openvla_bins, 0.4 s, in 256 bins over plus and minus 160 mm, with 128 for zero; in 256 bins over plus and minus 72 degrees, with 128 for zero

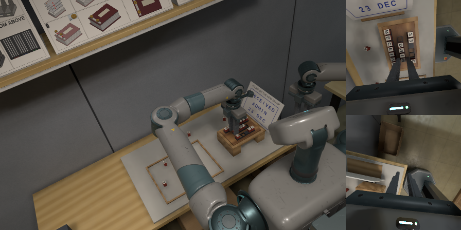R 587 12 1309, 17 71 68, 54 51 -67, 28. L 293 73 1364, 16 71 69, 46 56 -69, 22. Base. Camera 1968, -17 -71 -69

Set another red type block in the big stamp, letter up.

128 128 128 128 128 128 55 110 117 125 124 110 110 44 128 128 128
